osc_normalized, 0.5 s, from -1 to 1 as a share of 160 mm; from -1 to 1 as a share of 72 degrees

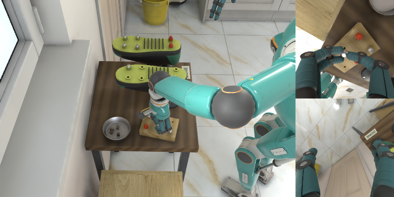R 420 -16 260, 0 0 -100, 0 100 0, 126, tips 0 -75 146, 12 74 147, -12 74 147. L 339 491 53, 0 0 -100, 94 -34 0, 5, tips 0 13 129, 12 -10 131, -12 -8 131. Base. Camera -38 994 971, 41 -48 -77, -76 -65 1

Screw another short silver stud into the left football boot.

[0.000, 0.000, 0.000, 0.000, 0.000, 0.000, -1.00, 0.000, 0.000, 0.000, 0.000, 0.000, 0.000, 0.000, 0.000, 0.000, 0.002, -0.001, 0.112, 0.000, 0.000, 0.083, 1.00, 0.000, 0.000, 0.000, 0.000, 0.000, 0.000, 0.000, 0.000, 0.000, 0.000, 0.000, 0.000]
